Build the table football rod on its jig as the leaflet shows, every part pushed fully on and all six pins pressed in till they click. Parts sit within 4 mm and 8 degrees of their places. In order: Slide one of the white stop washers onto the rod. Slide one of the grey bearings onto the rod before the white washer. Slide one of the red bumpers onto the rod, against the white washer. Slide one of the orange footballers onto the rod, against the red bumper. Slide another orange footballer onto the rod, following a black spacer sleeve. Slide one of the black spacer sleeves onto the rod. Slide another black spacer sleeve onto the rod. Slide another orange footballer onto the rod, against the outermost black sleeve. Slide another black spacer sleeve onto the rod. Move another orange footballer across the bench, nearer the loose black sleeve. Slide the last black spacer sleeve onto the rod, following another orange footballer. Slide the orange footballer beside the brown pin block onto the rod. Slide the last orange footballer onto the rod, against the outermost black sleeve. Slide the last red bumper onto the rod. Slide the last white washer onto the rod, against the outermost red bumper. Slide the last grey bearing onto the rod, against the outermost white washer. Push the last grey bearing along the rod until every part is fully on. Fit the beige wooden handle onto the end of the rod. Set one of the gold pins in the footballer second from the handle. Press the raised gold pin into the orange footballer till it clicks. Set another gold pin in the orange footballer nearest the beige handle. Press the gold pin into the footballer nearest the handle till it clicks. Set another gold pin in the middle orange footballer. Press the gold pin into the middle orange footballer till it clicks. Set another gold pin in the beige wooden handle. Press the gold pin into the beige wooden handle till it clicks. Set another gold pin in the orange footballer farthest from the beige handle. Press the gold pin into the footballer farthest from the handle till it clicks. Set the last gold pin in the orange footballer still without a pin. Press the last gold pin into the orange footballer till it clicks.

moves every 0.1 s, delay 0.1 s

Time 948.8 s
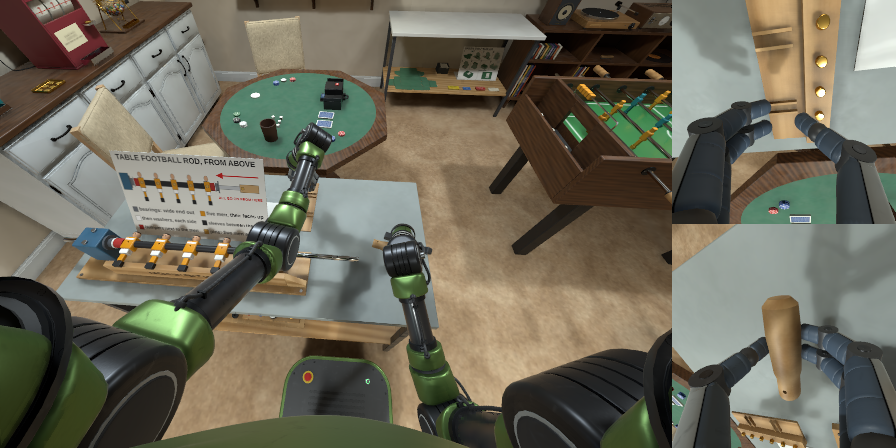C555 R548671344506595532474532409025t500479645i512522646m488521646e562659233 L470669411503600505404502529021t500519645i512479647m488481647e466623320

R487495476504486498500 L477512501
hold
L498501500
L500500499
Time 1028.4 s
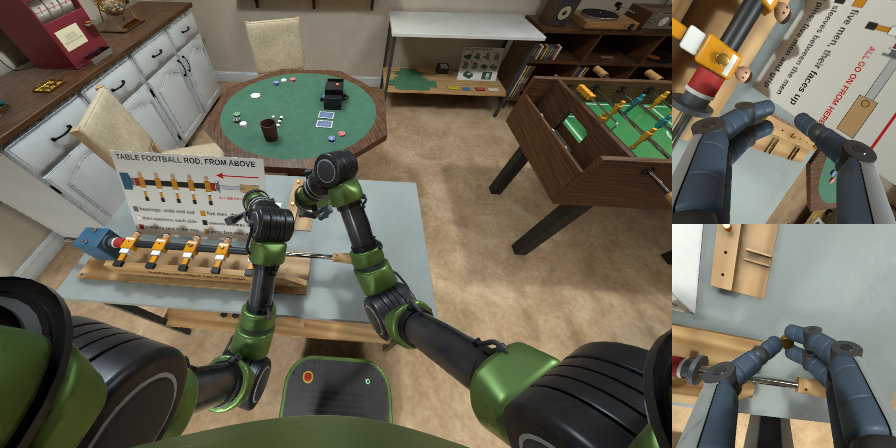C555 R488648362504596526596489524001t500490645i512509647m488508647e535643289 L445647357470588537458453577020t500519645i512482646m488482646e452659257

B498485506
B497473511
B497462515
B496453519
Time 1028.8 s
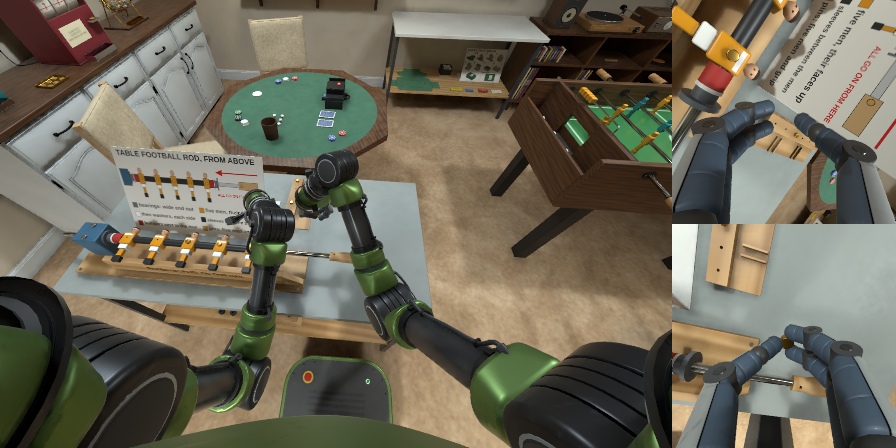C555 R489648362505596526596489524001t500490645i512509647m488508647e536643289 L446647357470588537457453577020t500519645i512482646m488482646e452659257

B495445522
B494438525
B494433527
B494430529
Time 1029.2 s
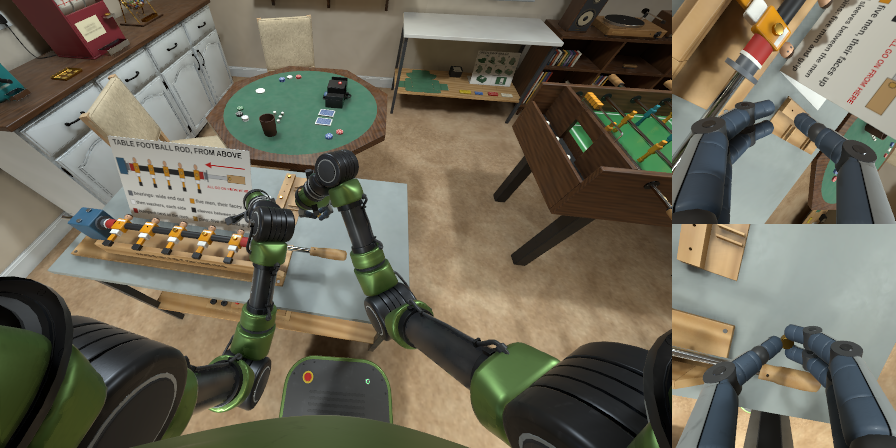C555 R489648362505596526596489524001t500490645i512509647m488508647e533643289 L445647357470588537457453577020t500519645i512482646m488482646e449659258

B494429529
B494429529
B494432528
B495436526
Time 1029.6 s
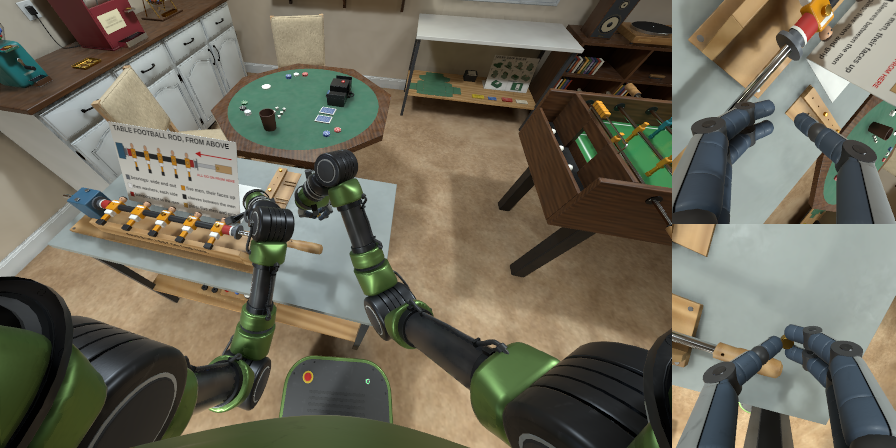C555 R488648362504596526596489524001t500490645i512509647m488508647e532643290 L445647358470588537458453577020t500519645i512482646m488482646e448659258

B495443523
L499500499 B495450520
B496460517
B497469513
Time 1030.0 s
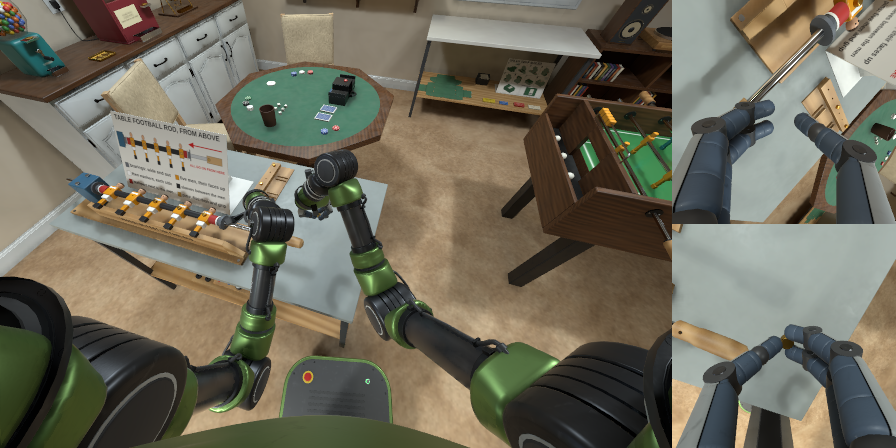C555 R488648362504597526596489524001t500490645i512509647m488508647e532643290 L444647358469588537458453577020t500519645i512482646m488482646e449659258

B498481508
B499491503
hold
hold
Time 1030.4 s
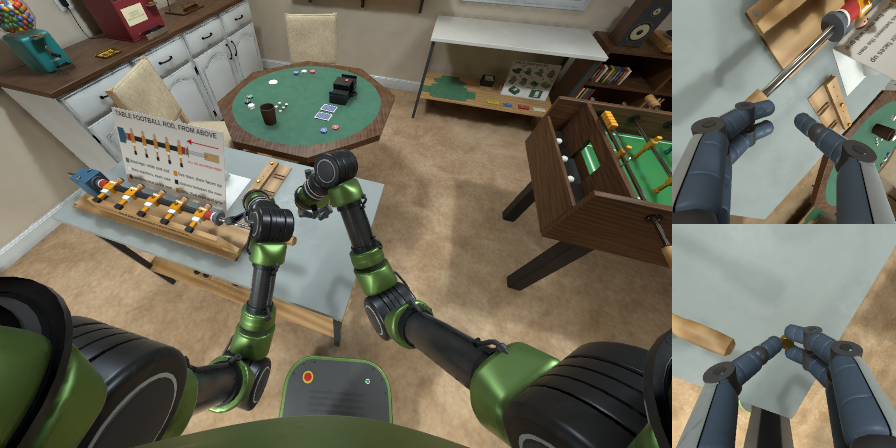C555 R488648362504596526596489524001t500490645i512509647m488508647e534643289 L444647358469588537458453577020t500519645i512482646m488482646e451659257

hold
hold
hold
hold
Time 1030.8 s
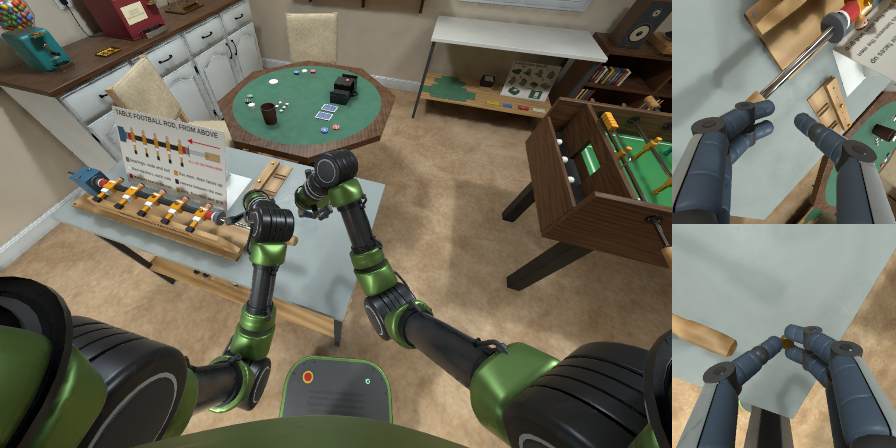C555 R488648362504596526596489524001t500490645i512509647m488508647e535643289 L445647357470588537458453577020t500519645i512482646m488482646e452659257

hold
hold
L502501494502501501500t500509500i500491500m500491500
R499499499 L504503488504502502500t500514500i500486500m500486500
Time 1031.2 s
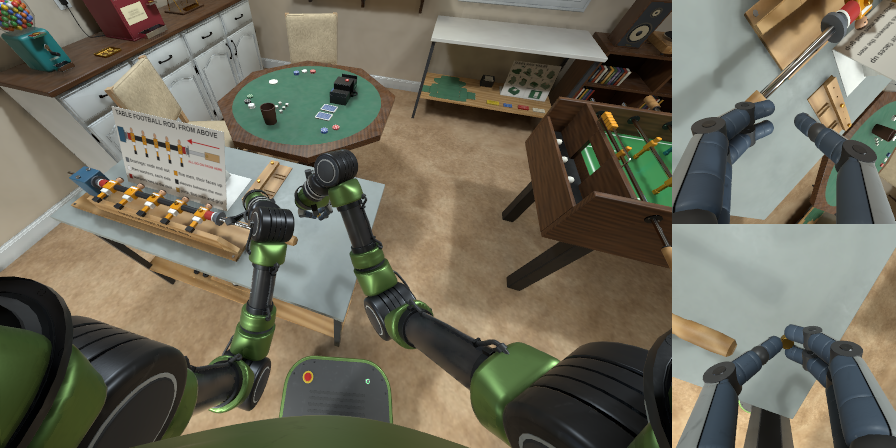C555 R488648362504596526596489524001t500490645i512509647m488508647e535643289 L445647357470588537458453577020t500520645i512482646m488482646e452659257

R493501499499497500500 L507506478507505503500
R483502499498493499500 L510509470509507504500
R469506500496487498500 L516514461511510507500m500497500
R455508501494482498500 L522518456513513510500
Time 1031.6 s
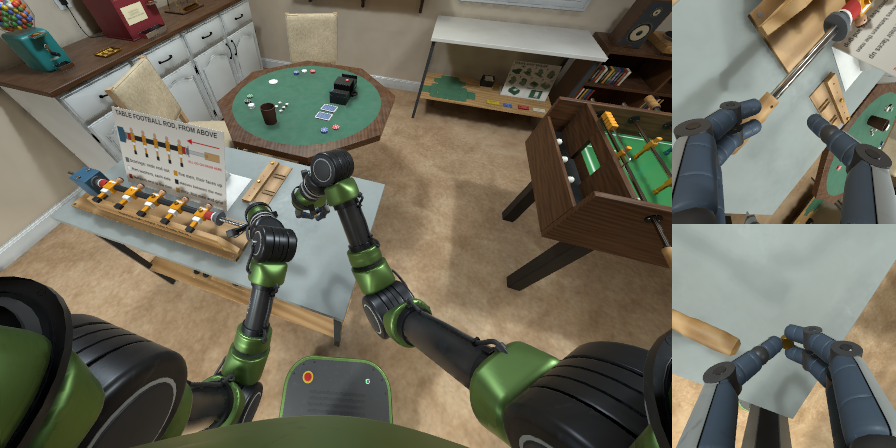C555 R485649362504597525595489529001t500490645i512509647m488508647e534642290 L447649350469583546464445575047t500533645i512469646m488469646e448659246

R441512500492476497500 L528523456513518514500
R431513499490471496500 L533526463512523517500
R429512495490466496500t500508496i500493497m500494497 L535528485508527518500
R435510493490465496500t500509496i500492497m500493497 L534527507503528518500
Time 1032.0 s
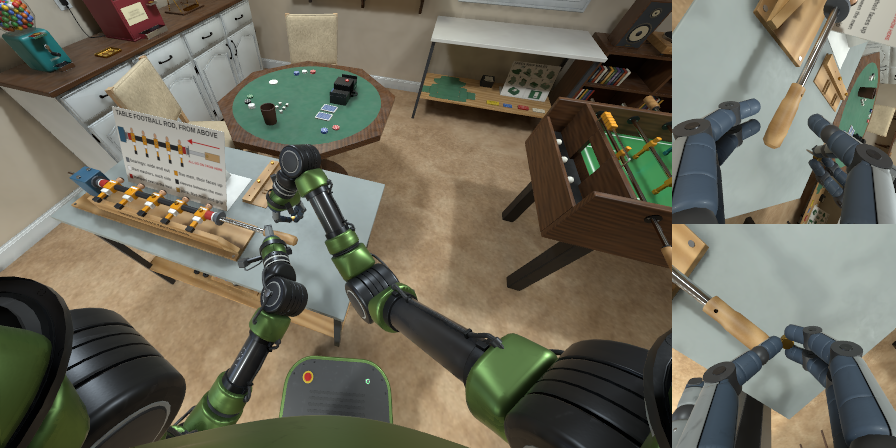C555 R465653362503599516583489555001t500490645i512509647m488508647e524633297 L457656338467570564490431571048t500533645i512468646m488469646e433654222

R453506490492468496500 L527521522499524515500
R471503489494475496500t500509496 L520514525497517512500
R487500491496484498500 L512506518498510507500
Rt500507497i500493497
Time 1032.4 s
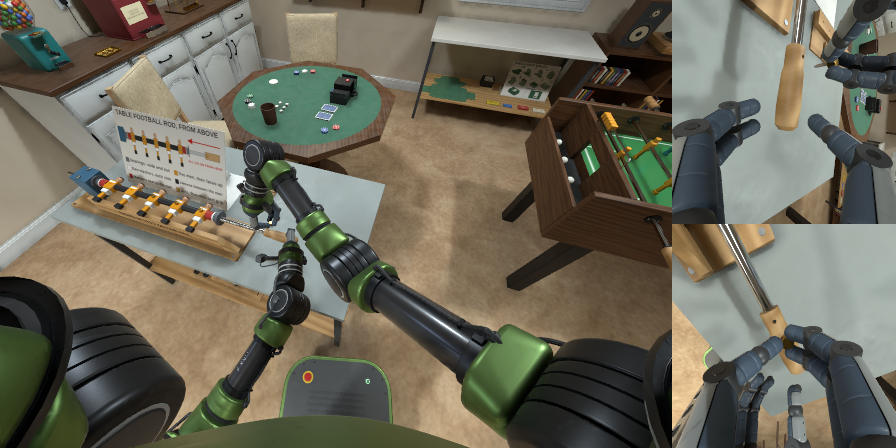C555 R450656359504600507558491581001t500490645i512509647m488508647e512618303 L466663344473565571520432570048t500533645i512468646m488469646e431653219

Rt500506498i500494498m500495498 L502500502
hold
hold
hold
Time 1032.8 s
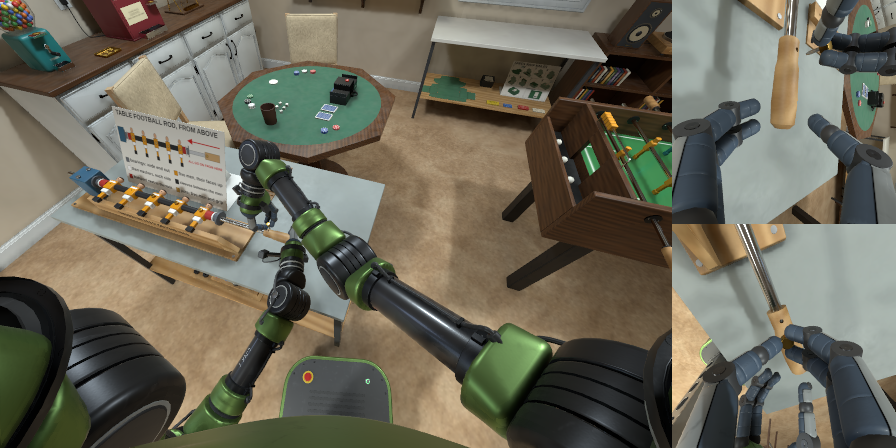C555 R449656358504600506554492584001t500490645i512509647m488508647e510616304 L466664345474565571523433570048t500533645i512468646m488469646e433653221

L499504505
L497509510
L496513515
L495515516
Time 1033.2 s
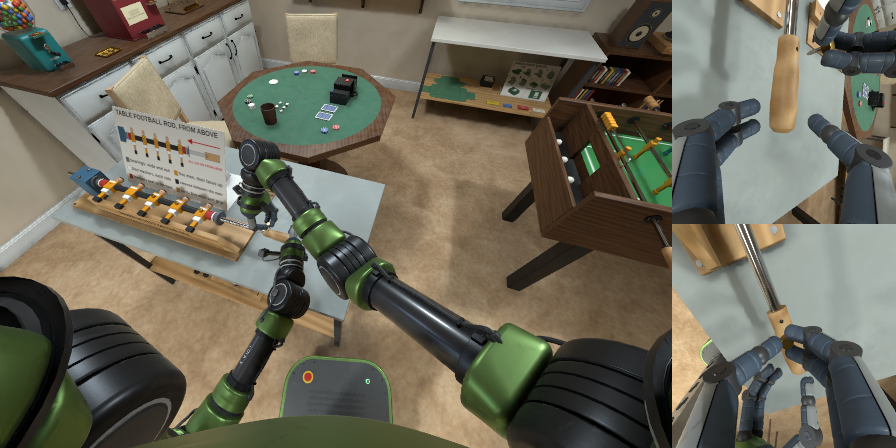C555 R449656358504600506555493583001t500490645i512509647m488508647e510616304 L466665348474565571523433570048t500533645i512468646m488469646e434654221

L496512513
L497509510
hold
hold
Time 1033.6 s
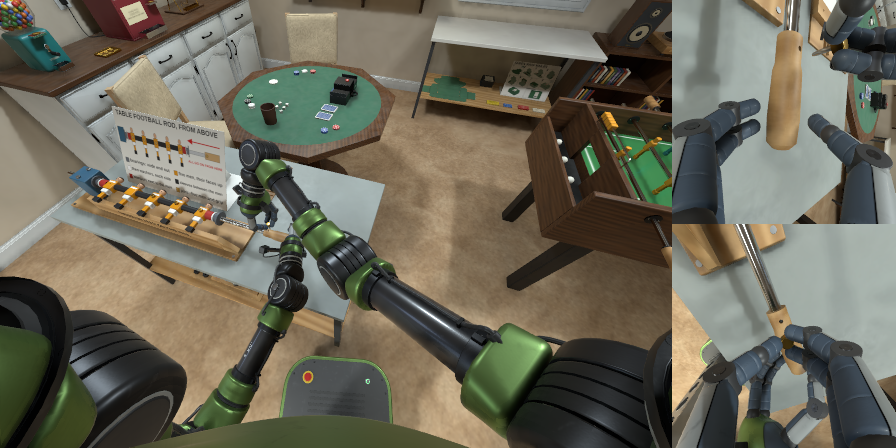C555 R449656358504600506555493583001t500490645i512509647m488508647e510616303 L464670352474565571523433570048t500533645i512468646m488469646e437655223

hold
L501500499
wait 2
Lt500495500i500505500m500504500
hold
Lt500495500m500504500
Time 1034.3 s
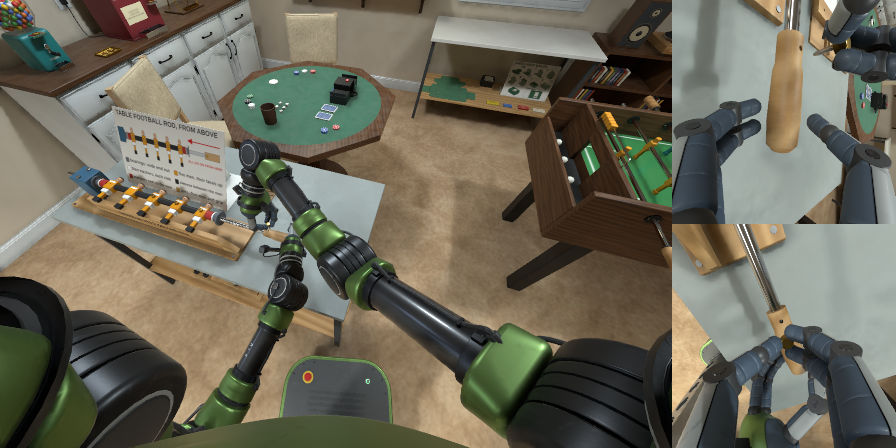C555 R449656358504600506555493583001t500490645i512509647m488508647e510616303 L464670353474565571523433570043t500531646i512470646m488470646e437655223

Lt500495500i500504500m500504500
Lt500495500i500504500m500504500
Lt500495500i500504500m500504500
Lt500495500i500504500m500504500
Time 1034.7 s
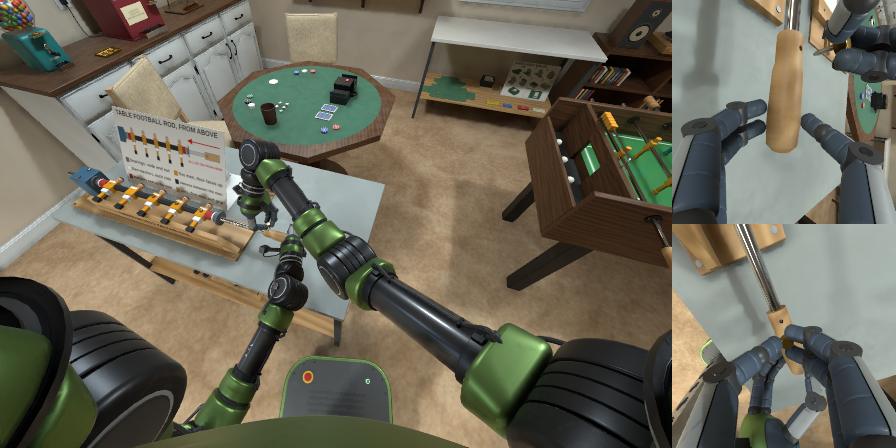C555 R449656358504600506555493583001t500490645i512509647m488508647e510616304 L464670353474565571523433570033t500525646i512475646m488475646e437655223

Lt500499500i500504500m500504500
Li500501500m500504500
Lt500496499i500502500m500501500
Lt500489496i500506498m500505498
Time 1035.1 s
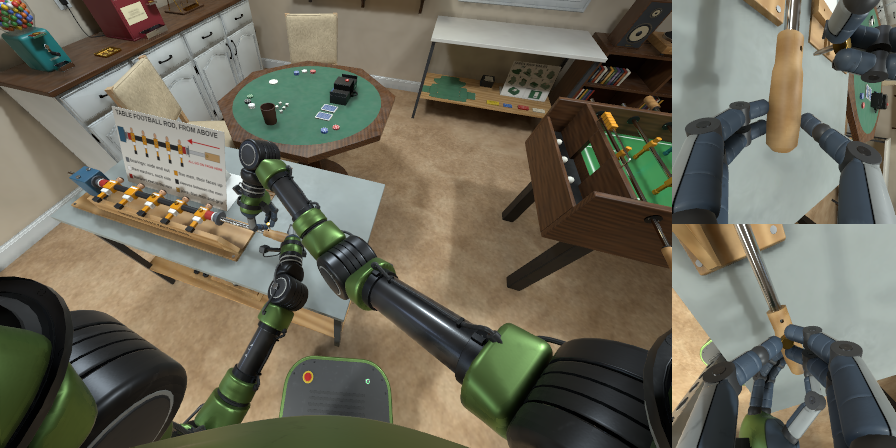C555 R449656358504600506555493583001t500490645i512509647m488508647e510616304 L464670352474565571523433570030t500524646i512477647m488478647e437655223

Lt500483494i500511497m500510497
Lt500483494i500512496m500511496
Lm500512496
hold
hold
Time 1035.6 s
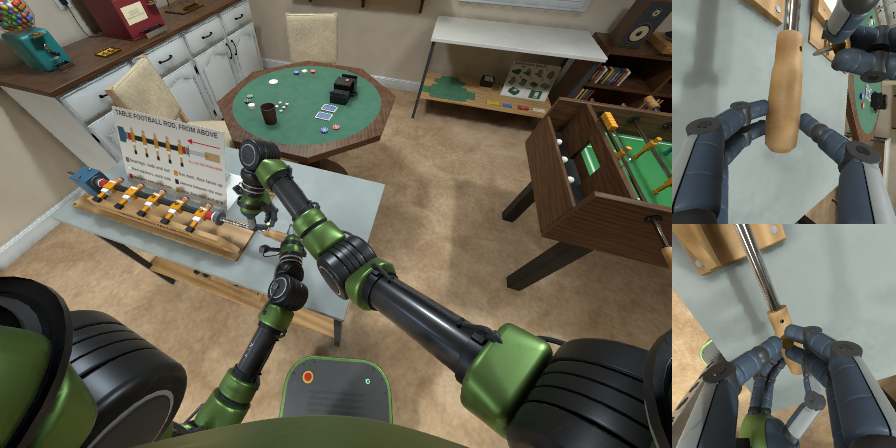C555 R449656358504600506555493583001t500490645i512509647m488508647e510616303 L464670353474565571523433570026t500522645i512479646m488478646e437655223

hold
L499500499504500498500
L498500499508500497500
hold
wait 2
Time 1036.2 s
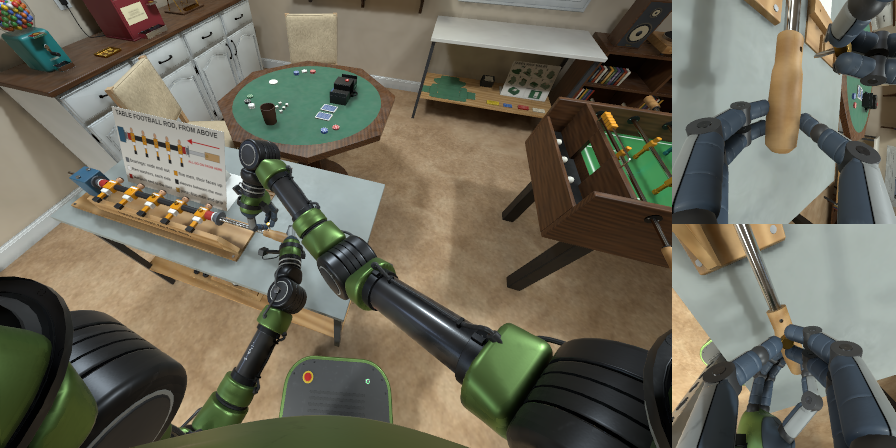C555 R449656358504600506555493583001t500490645i512509647m488508647e509616304 L464670353476561575522428566026t500522645i512479646m488478646e436654221

L499500499501500500500
hold
hold
hold
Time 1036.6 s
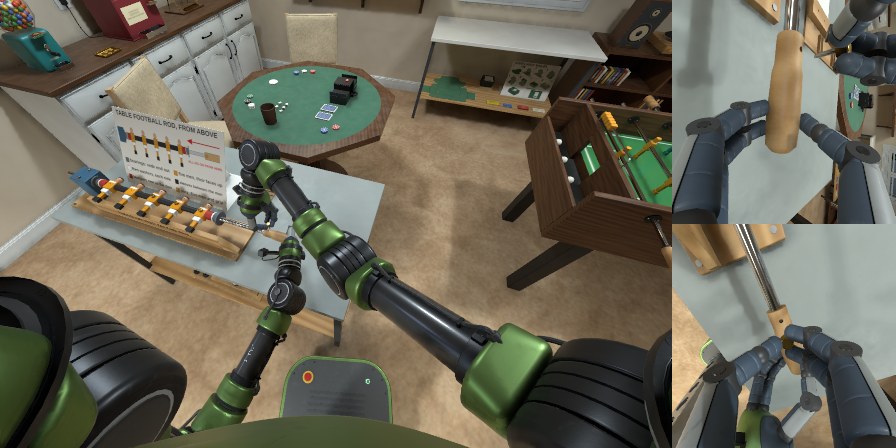C555 R449656358504600506555493583001t500490645i512509647m488508647e509616304 L464670353476560576521427565026t500522645i512479646m488478646e436654221

hold
R500500499
R498501500
R495502500
R494502501
R494503501
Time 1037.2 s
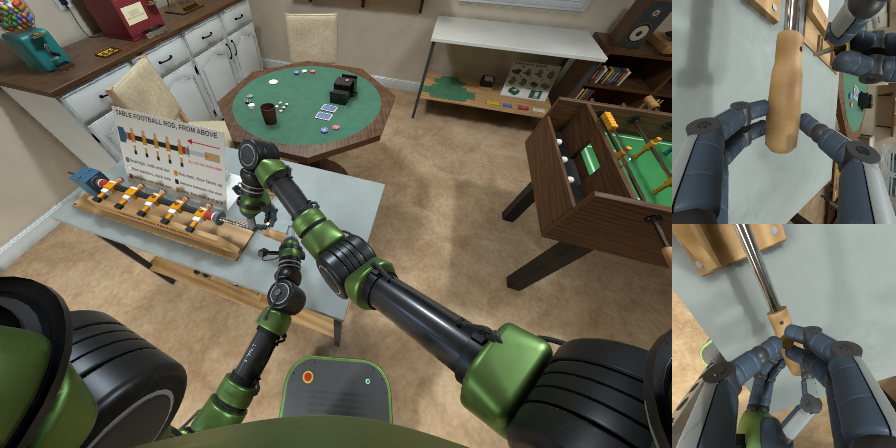C555 R448656359504600506555493583001t500490645i512509647m488508647e509615304 L464670353476560576521427565026t500522645i512479646m488478646e436654221

R495503501
R497504500
R499505499
R501506499
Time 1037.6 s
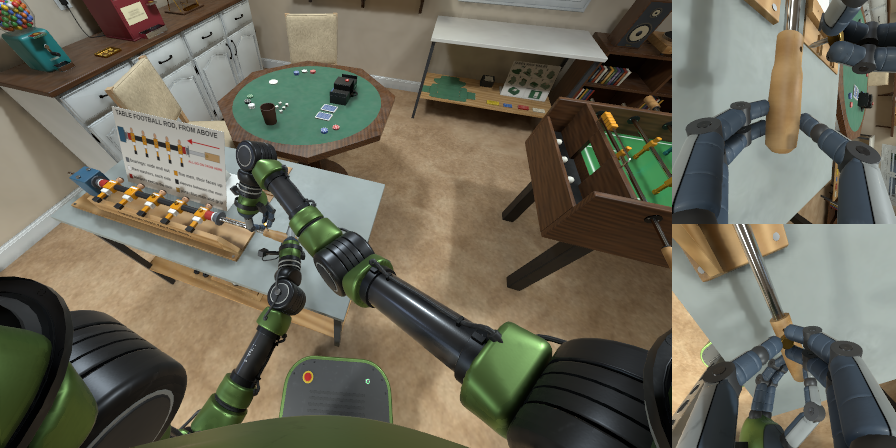C555 R446658359504600506555493583001t500490645i512509647m488508647e508613304 L464670353476560576521427565026t500522645i512479646m488478646e436654221

R501507499
R501506499
R501506499
R501506499
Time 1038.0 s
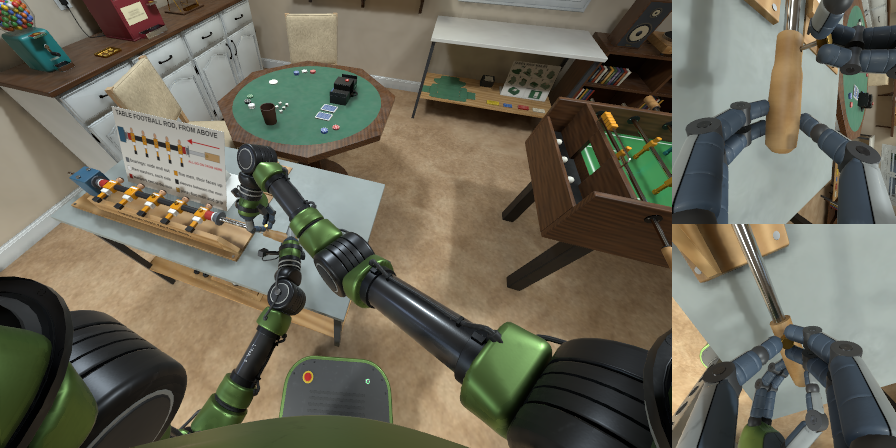C555 R446660359504600506555493583001t500490645i512509647m488508647e508613304 L464670353476560576521427565026t500522645i512479646m488478646e436654221

R500506499
R500507499
R501506499t500508497i500493497
R501498499t500509496m500494498 L500499499
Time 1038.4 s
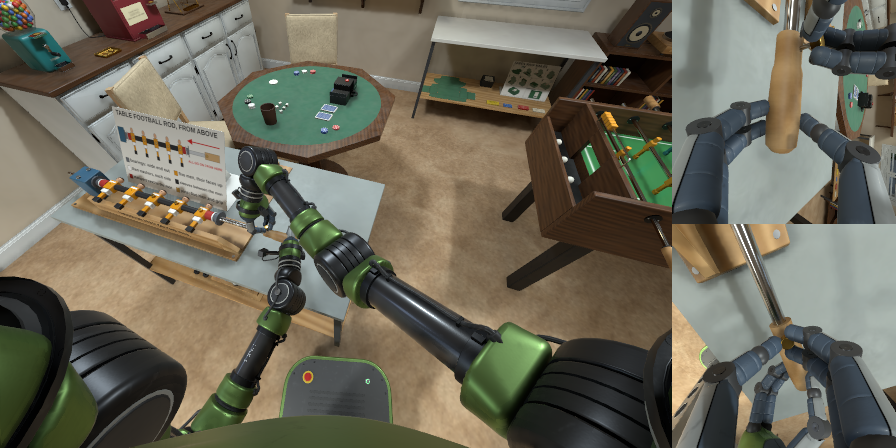C555 R446662359504600506555493583001t500490645i512509647m488507646e508614304 L463670353476560576521427565026t500522645i512479646m488478646e436654221

hold
Rt500508496m500493497
hold
hold
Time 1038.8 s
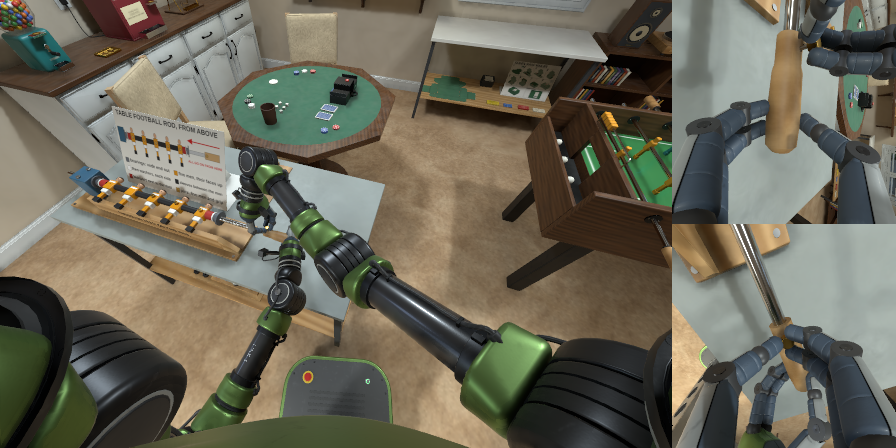C555 R446662359504600506555493583001t500490645i512509647m488508647e508614304 L464670352476560576521427565026t500522645i512479646m488478646e436654221

hold
Rt500506497i500494497m500495497
Rt500500499i500500498m500501499
Rt500493500i500506499m500508500
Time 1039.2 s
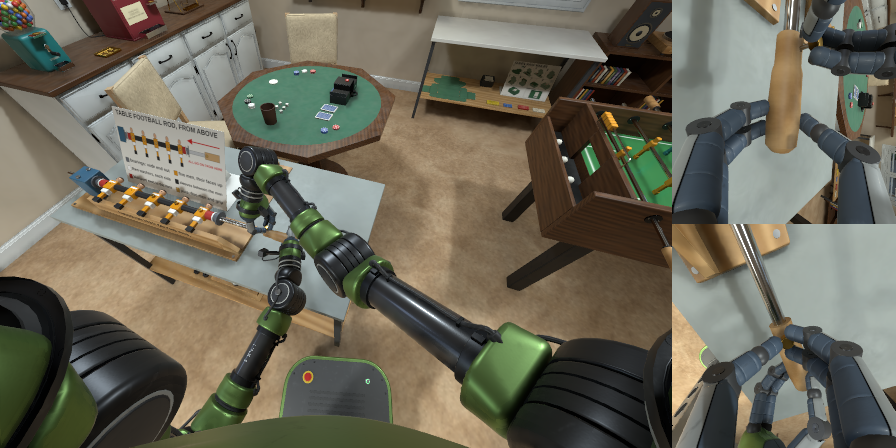C555 R446662359504600506555493583001t500490645i512509647m488508646e508614304 L464670352476560576521427565026t500521645i512479646m488478646e436654221

Rt500491501i500508500m500510501
Rt500492501i500508500m500510500
Ri500505500m500505500
Rt500499500i500502500
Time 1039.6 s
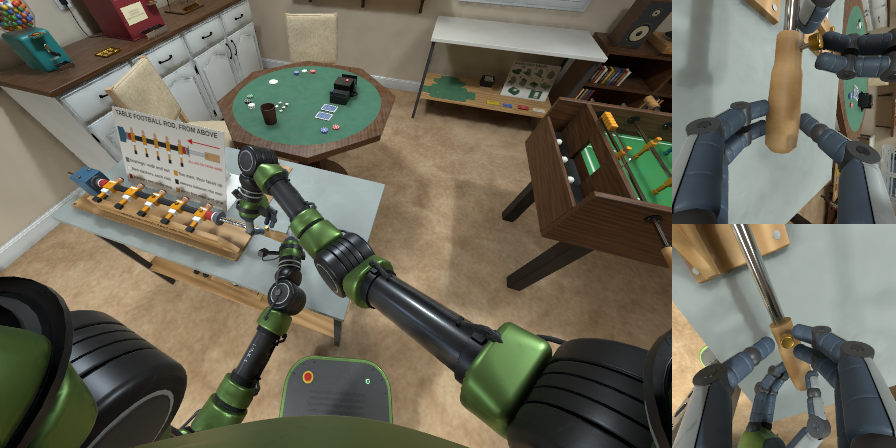C555 R446661359504600506555493583019t500481645i512517646m488518646e508614304 L464670352476560576521427565026t500522645i512479646m488478646e436654221

hold
R501496498
R501489498
R501485499
R503486502
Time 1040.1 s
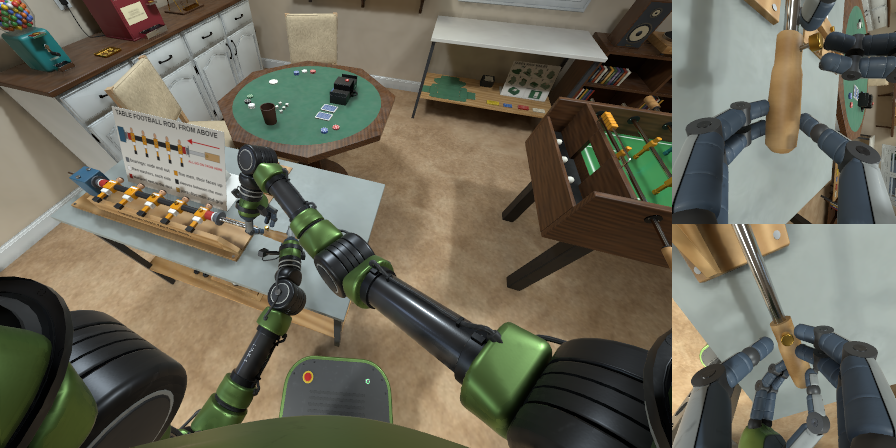C555 R446660359504600506555493583021t500481645i512518646m488518646e508614304 L464670352476560576521427565026t500522645i512479646m488478646e436654221

R506491507
R511496513
R512502514
R509508510
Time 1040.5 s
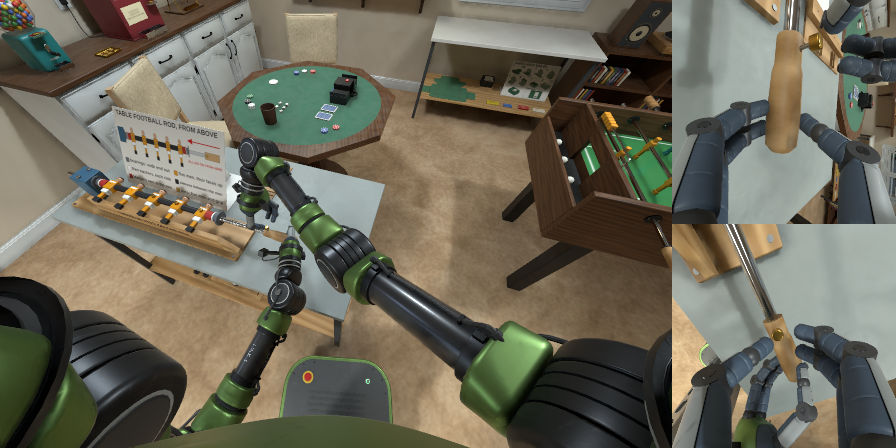C555 R448657362504600506555493583021t500481645i512518646m488518646e508612305 L464670353476560576521427565026t500522645i512479646m488478646e436654221

R504512504
R501512500501500499500
R501512498
R500512498 Lt500485495m500512496
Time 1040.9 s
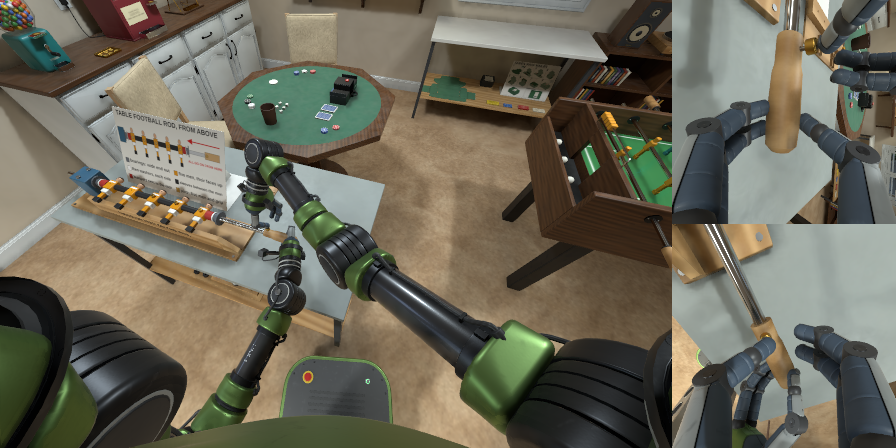C555 R449660364504600507555492583018t500484644i512518646m488518646e509611307 L464670353476560576521427565026t500522645i512479646m488478646e436654221

R501513499500500500500t500496502
Rt500493503 L500500500
R501511500t500491504
Rt500490504
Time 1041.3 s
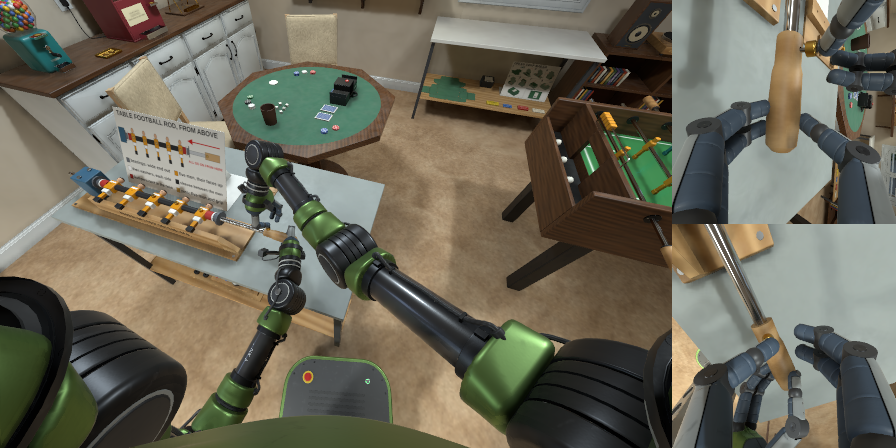C555 R449661365504600506554493584015t500487643i512518646m488518646e509610308 L463670353476560576521427565026t500521645i512479646m488478646e436654222

Rt500489505
Rt500488505
Rt500487505
R500512499t500486506
R500513498t500485506
R500514498t500484506
Rt500483505 L500500500
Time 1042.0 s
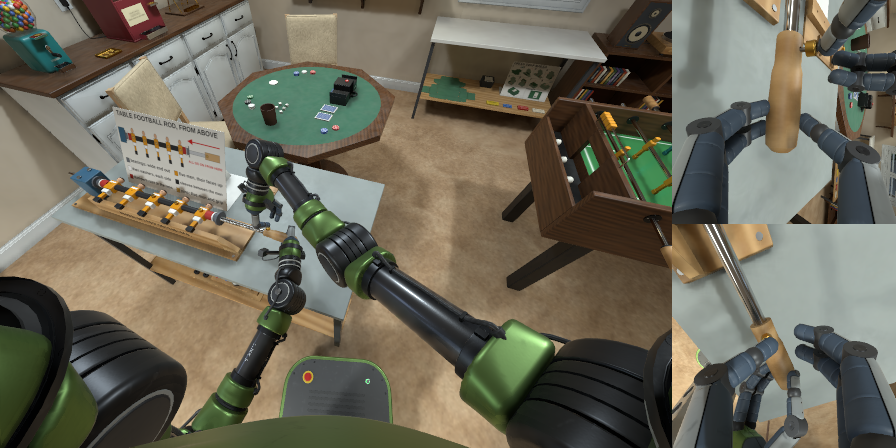C555 R449660365504600506554493584016t500486644i512518646m488518646e509610308 L463670353476560576521427565026t500521645i512479646m488478646e436654222

Rt500482506
Rt500481506
Rt500480506
hold
Rt500479505
R500517497t500478505
hold
Rt500477505
Rt500476505
hold
R499518497t500475505
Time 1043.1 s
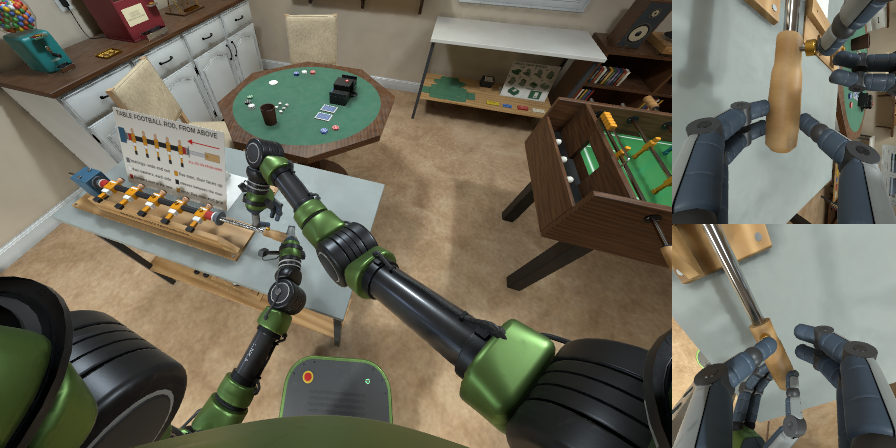C555 R449660365504600506554493584017t500484645i512518646m488518646e509610309 L463670353476560576521427565026t500521645i512479646m488478646e436654222

hold
Rt500474505
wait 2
R499519496t500474505
R499520496
